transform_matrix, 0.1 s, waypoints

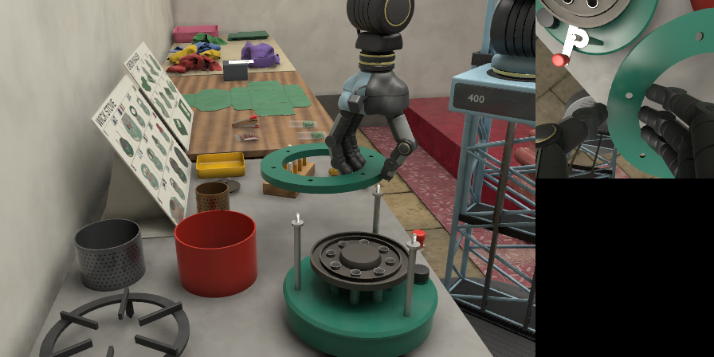R 531 -95 183, 1 0 -100, 16 -99 0, 36, tips 0 -33 175, 30 33 178, 0 26 177, -30 33 178. Base. Camera 1301 381 540, -66 -64 -39, -68 73 -3
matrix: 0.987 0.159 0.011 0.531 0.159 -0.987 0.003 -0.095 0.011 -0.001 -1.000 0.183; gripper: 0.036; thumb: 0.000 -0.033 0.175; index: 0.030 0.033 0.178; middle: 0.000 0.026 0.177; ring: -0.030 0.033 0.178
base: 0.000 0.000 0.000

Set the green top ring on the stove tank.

matrix: 0.944 0.331 0.014 0.546 0.331 -0.943 -0.016 -0.067 0.008 0.020 -1.000 0.233; gripper: 0.021; thumb: 0.000 -0.005 0.164; index: 0.030 0.013 0.173; middle: 0.000 0.015 0.173; ring: -0.030 0.013 0.173
